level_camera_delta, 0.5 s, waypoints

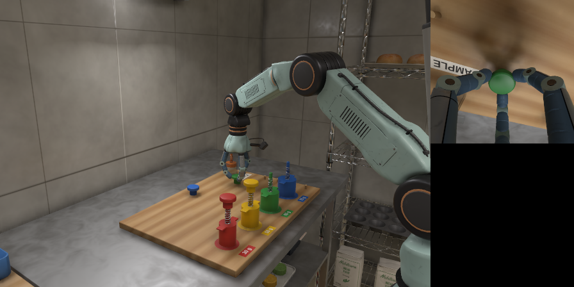R 78 418 1115, 1 100 0, -72 0 -70, 34, tips 0 -25 147, 21 13 146, -21 13 146. Base. Camera 477, 0 26 97, 100 0 0

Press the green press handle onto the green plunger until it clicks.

R518412459500500500486t500515494i482488491m519489491 B500500500
